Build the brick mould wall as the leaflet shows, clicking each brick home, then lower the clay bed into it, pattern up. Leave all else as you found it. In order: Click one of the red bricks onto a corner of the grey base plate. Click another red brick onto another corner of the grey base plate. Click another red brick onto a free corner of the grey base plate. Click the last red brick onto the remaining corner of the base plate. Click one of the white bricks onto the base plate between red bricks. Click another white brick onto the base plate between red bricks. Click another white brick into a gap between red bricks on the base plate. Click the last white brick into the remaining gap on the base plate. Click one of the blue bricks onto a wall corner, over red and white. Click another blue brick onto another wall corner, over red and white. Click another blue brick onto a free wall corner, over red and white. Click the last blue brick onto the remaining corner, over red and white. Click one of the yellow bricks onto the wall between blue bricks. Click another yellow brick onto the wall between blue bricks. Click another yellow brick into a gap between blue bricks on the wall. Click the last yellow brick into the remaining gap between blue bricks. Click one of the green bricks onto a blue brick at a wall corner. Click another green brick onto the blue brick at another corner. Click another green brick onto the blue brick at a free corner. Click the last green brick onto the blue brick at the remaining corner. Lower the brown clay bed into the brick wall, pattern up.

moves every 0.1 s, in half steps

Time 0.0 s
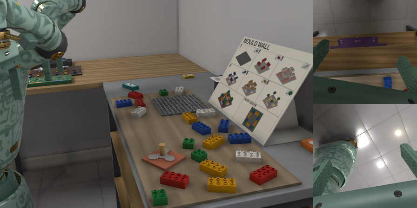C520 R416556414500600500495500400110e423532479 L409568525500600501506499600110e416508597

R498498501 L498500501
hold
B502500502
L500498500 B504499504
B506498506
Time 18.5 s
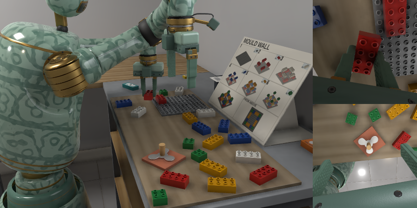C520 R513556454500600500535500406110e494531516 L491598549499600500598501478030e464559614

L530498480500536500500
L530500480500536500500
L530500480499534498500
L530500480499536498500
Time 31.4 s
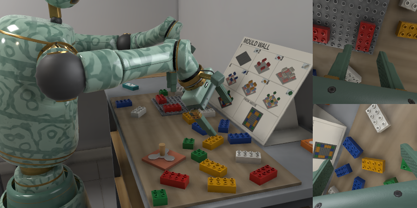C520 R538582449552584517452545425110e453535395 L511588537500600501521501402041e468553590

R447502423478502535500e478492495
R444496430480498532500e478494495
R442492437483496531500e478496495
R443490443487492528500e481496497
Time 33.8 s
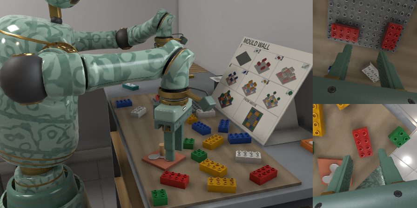C520 R507592418500600500458500409041e438535392 L505582555501600501521501402041e464549607

R498554501e502512499 L461496603e457488602
R498538501e502506499 L461498603
R498520501 L461498603
R498506501498500501500 L461500603
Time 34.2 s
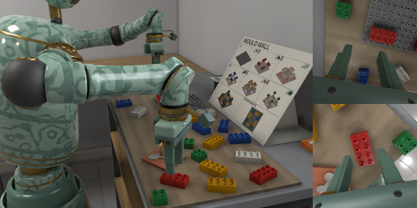C520 R507599418500600500458500409041e439536392 L496582576501600501521500402041e454548628

L464500605498500501500
L464500605e429496575
L462502605
L461500603
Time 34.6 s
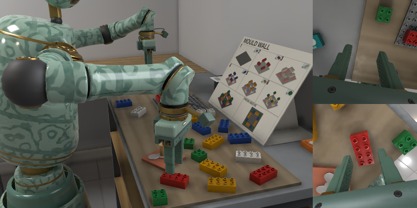C520 R506599418500600500458500409041e439536392 L488582598501600499521499402041e439549644

L463504603
L465506602
L465512594
L468518581
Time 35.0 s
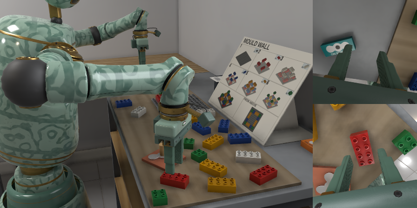C520 R506599418500600500458500409041e439536392 L481584619500600499521499402041e423551653

L479526559
L487526537
L494516516
R499500498
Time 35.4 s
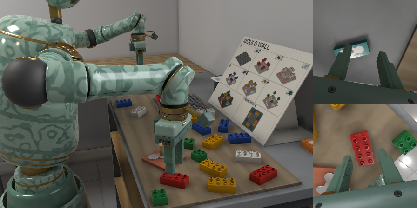C520 R507599418500600500458499409041e439536392 L478589626500600499521499402041e416555656

L500500500
hold
hold
hold
R501516504
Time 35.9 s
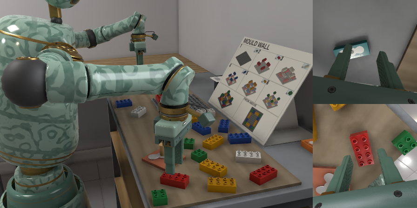C520 R507599418500600500458499409041e439536392 L478589626500600500521500402041e416555656

R502532508502498499500
R500536506
R499532502
R499524498
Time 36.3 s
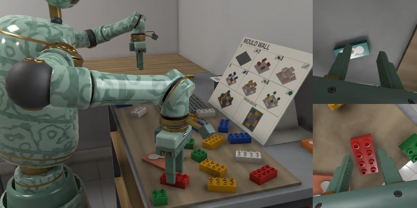C520 R507607419500600500459500409041e440537392 L478589626500600500521500402041e416555656

R499516498
R500506500
R498502501
hold
hold
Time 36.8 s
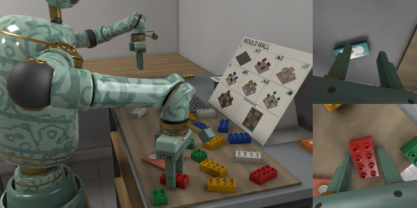C520 R507609419500600500459500409041e441538392 L478589626500600500521500402041e416555656

R500498500500500500460
R500498500500500500460
R498500501500500500460
R498500501
R498496501
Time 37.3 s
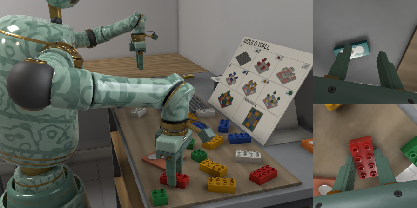C520 R507608419500600500459500409030e441538392 L478589626500600500521500402041e416555656

R500478500
R501458502e491500498
R503440520e502500499
R507434542e517500502
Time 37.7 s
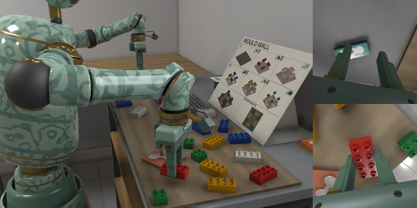C520 R507601421500600501459500409030e440537392 L478589626500600500521500402041e416555656

R511448572498498501500e543506505
R515466595500496500500
R518482607500494500500
R517492609500492500500
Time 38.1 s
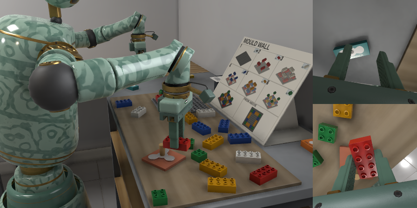C520 R510592439500600500461500408030e452540394 L478589626500600500521500402041e416555656

R517498611502492499500
R517500609502490499500
R516500607502488499500
R517500609500486500500
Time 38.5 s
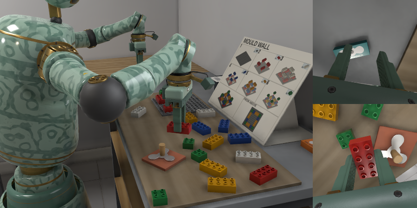C520 R513592462500600500468500405030e473550402 L478589626500600500521500402041e416555656

R517500609500486500500
R519500609502484499500
R517498609502482499500
R517498609501482498500
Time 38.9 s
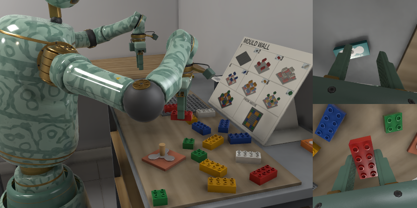C520 R516592486500600500479500402030e492557420 L478589626500600500521500402041e416555656

R517500609501480498500
R516500607502478499500
R516500607502478499500
R519500609502478499500
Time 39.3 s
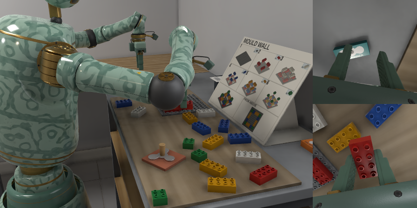C520 R519592509500600500495500400030e504558441 L478589626500600500521500402041e416555656

R518500607501480498500
R516498607501482498500e524510605
R516500607502484499500e514512608
R518502607502486499500e506510608
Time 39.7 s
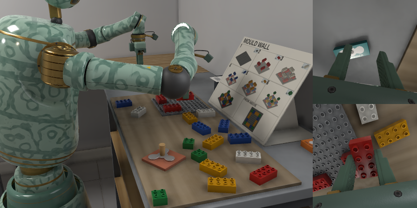C520 R522592532500600500508500400030e509559464 L478589626500600500521500402041e416555656

R518500607501488498500e496506611
R518504607501490498500e489508613
R518508607502490499500e478508613
R519516605502492499500e468510614
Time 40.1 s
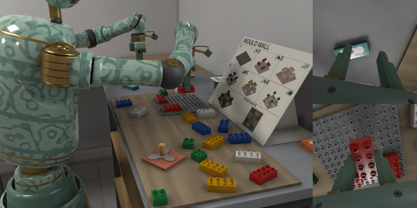C520 R526593556500600500517500401030e506559489 L478589626500600500521500402041e416555656

R516528593503494497500
R512540576503494497500
R508544545501496498500
R506540521
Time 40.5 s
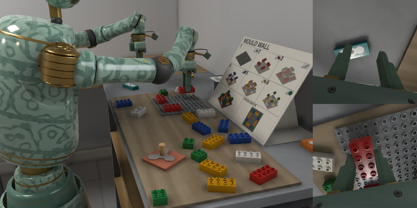C520 R527600572500600500521500402030e498562507 L478589626500600500521500402041e416555656

R505524505
hold
R501500498
hold
hold
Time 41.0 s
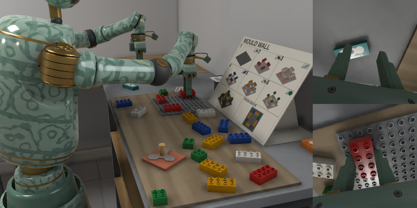C520 R528603573501600501521501402030e498563508 L478589626500600500521500402041e416555656

R495500505501498502500
R492500510499496502500
R494506508
R498512501500498500500
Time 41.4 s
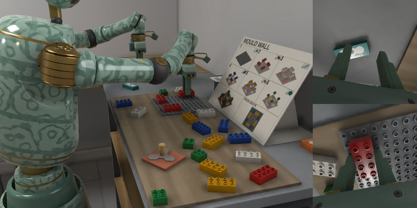C520 R527604575500600500522500403030e497562510 L478589626500600500521500402041e416555656

R499510498
R500504500
R499502502
R497502503
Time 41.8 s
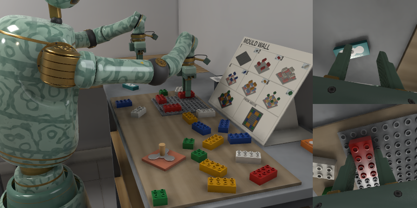C520 R527605575500600500523500403030e496563510 L478589626500600500521500402041e416555656

R496502501
R495502497
R499502496
hold
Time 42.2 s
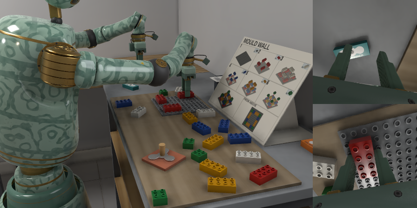C520 R527605575500600501523501403030e497564509 L478589626500600500521500402041e416555656

R501502498
R502504499
R500508500
R500514500
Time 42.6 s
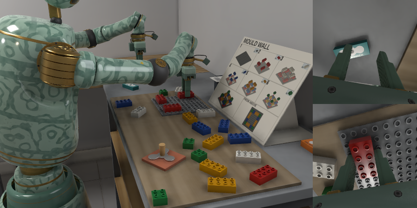C520 R527605575500600501523501403030e496564510 L478588626500600500521500402041e416555656

R500522500 L500500500
R499528498
R501528498
R501524498
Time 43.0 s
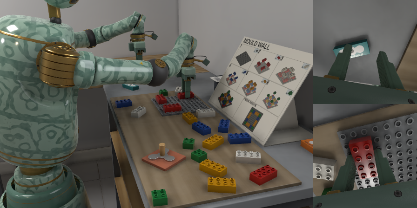C520 R527606575500600501523501403030e496564510 L478588626500600500521500402041e416555656

R501514498
R500506500
R500504500
hold
hold
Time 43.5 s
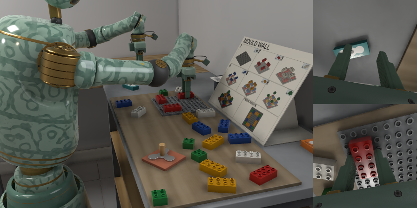C520 R527606575500600501523501403030e496564509 L478588626500600500521500402041e416555656

hold
R501504498500500500511
hold
hold
R498498501
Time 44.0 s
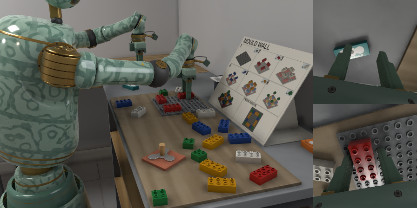C520 R527607574500600501523501403041e497565509 L478589626500600500521500402041e416555656

R498486501
R498468501
R502454485
R508446459
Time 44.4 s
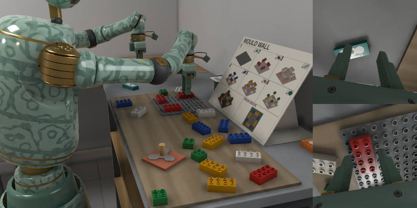C520 R527601574500600501523501403041e498562508 L478589626500600500521500402041e416555656

R513454430
R517468409501498502500
R520482395499496502500
R521490391499496502500
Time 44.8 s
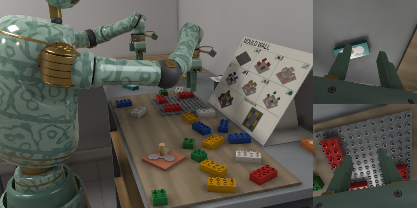C520 R531594556500600501524501403041e505561491 L478589626500600500521500402041e416555656

R521494391498496501500
R521498391498494501500
R521500391499494502500e504496400
R519500392501494502500e501490401
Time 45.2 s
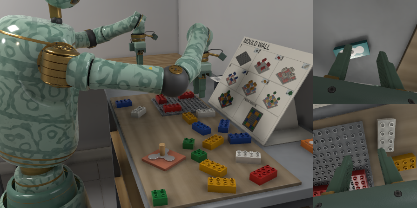C520 R536593534500600501528501404041e509561469 L478589626500600500521500402041e416555656

R519500392500492500500
R519500392498490501500
R521500393499490502500
R521500393498490501500e479506427
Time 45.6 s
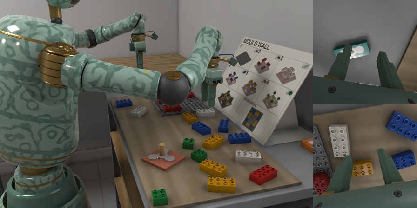C520 R541594511500600501534501406041e506560450 L478589626500600500521500402041e416555656

R519498393498490501500
R519498393498488501500
R521498393500488500500
R521500393500488500500
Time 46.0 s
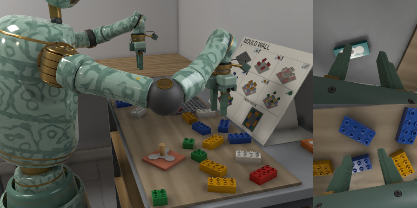C520 R546593488500600501542501409041e501561435 L478589626500600500521500402041e416555656

R519500393498490501500
R519498393498490501500
R519498393500492500500
R520498395499492498500
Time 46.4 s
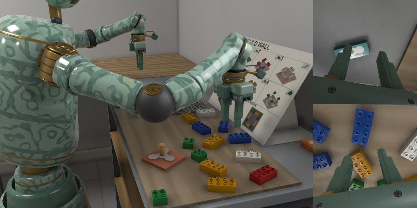C520 R551594466499600501549501413041e495561425 L478589626500600500521500402041e416555656

R520498395498492499500
R520498395498494501500
R519500393500496500500
R520502395499496498500
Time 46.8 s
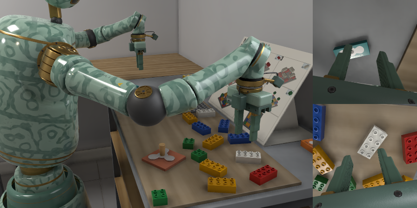C520 R556594443499600501553501415041e491560419 L478589626500600500521500402041e416555656

R519506400498496499500
R520510410e502508506
R514516428500498500500e506510509
R508522452
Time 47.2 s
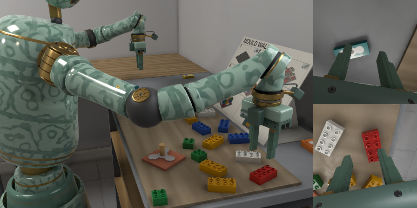C520 R560596424499600501555501416041e491561419 L478589626500600500521500402041e416555656

R505518474
R502508491498500499500
hold
R501498502
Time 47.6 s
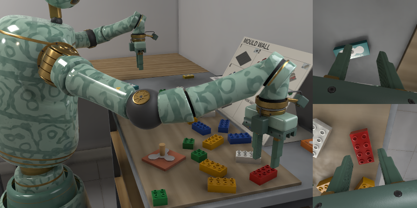C520 R561599421500600500555500416041e491562420 L478589626500600500521500402041e416555656

hold
hold
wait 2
R498496501
hold
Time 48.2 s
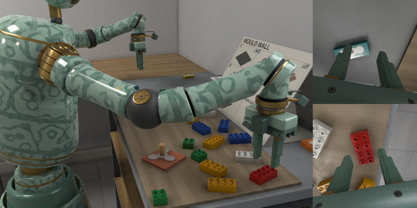C520 R561598421500600500555500416041e491562420 L478589626500600500521500402041e416555656

hold
hold
R499518502
R497536505500498500500
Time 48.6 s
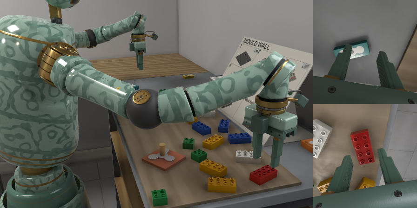C520 R561600421500600500555500416041e491562420 L478589626500600500521500402041e416555656

R499542504
R501534502
R498524501
R498514499
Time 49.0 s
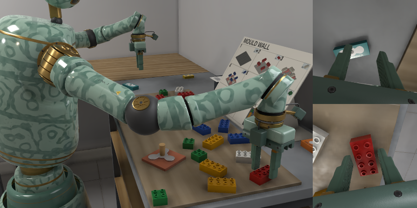C520 R561607422500600500556500417041e490566420 L478589626500600500521500402041e416555656

R499506498
hold
hold
hold
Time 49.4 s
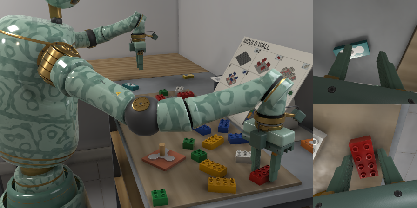C520 R561608422500600500556500417041e490566420 L478589626500600500521500402041e416555656

R498498501500500500460
hold
hold
hold
R498488501
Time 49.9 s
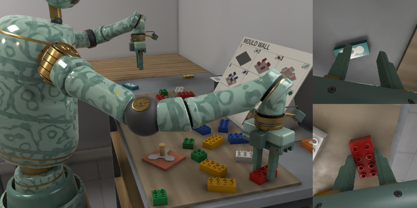C520 R561608422500600500556500417030e490566420 L478589626500600500521500402041e416555656

R497470505
R495456526500496500500
R490454556500492500500
R487464582500488500500
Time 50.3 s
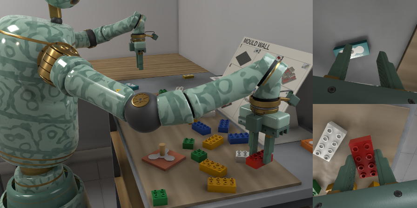C520 R560600430500600499559499419030e490564419 L478589626500600500521500402041e416555656

R483476600500484500500
R481488608502478501500
R480494611502474501500
R480498611502470501500
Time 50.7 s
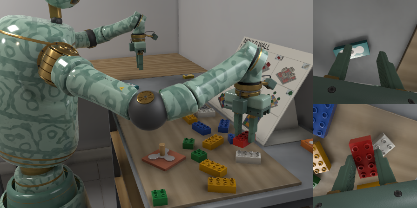C520 R555597452500600500571500430030e492564421 L478589626500600500521500402041e416555656

R480500611502466501500e522514536
R482500610502464501500e525508539
R482500610500462500500e528500542
R479498609500462500500
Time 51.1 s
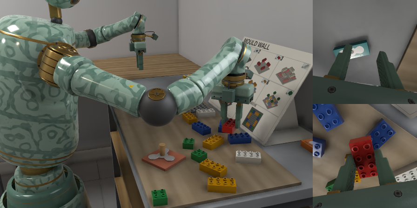C520 R551597476500600500588500452030e497565429 L478589626500600500521500402041e416555656

R480500611502462499500
R481500608502462501500e527498557
R482498610502462501500e529496563
R481498608502464499500
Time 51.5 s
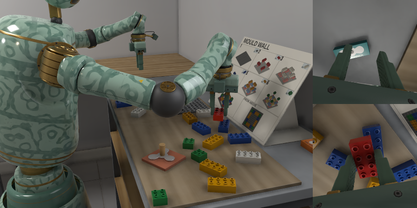C520 R546597499499600500597501478030e503564442 L478589626500600500521500402041e416555656

R481500608502464499500
R481498608502464499500e521494577
R479500607500466500500
R479500609500468500500
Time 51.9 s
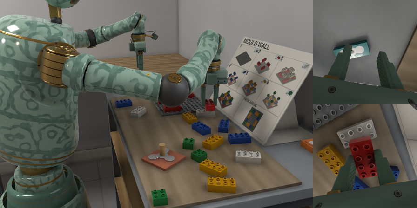C520 R542597522499600500600501504030e507564459 L478589626500600500521500402041e416555656

R481504608502472499500
R482508604502476499500
R483512593502482499500
R487518574501488498500
